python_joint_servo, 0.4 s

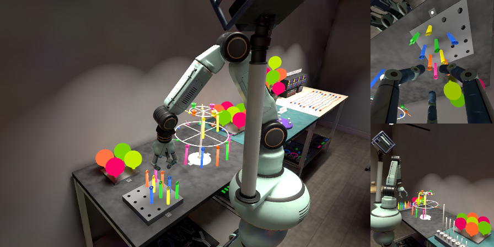R joints -55 20 120 -28 39 44, 281 310 980, 19 -11 -98, 83 55 10, 55, tips 0 -25 146, 21 12 147, -49 28 147. Torso joints 305. Base. Camera -385 866 1579, 63 -65 -42, -70 -71 4
arm.servo_j([-0.953, 0.353, 2.099, -0.491, 0.674, 0.763])
arm.gripper.move(0.055)
arm.move_thumb(0.000, -0.025, 0.146)
arm.move_index(0.021, 0.012, 0.147)
arm.move_middle(-0.049, 0.028, 0.147)
torso.move(0.305)
base.move(0.000, 0.000, 0.000)

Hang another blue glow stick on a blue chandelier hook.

arm.servo_j([-0.996, 0.584, 1.951, -0.504, 0.579, 0.780])
arm.gripper.move(0.054)
arm.move_thumb(0.000, -0.024, 0.146)
arm.move_middle(-0.048, 0.028, 0.147)
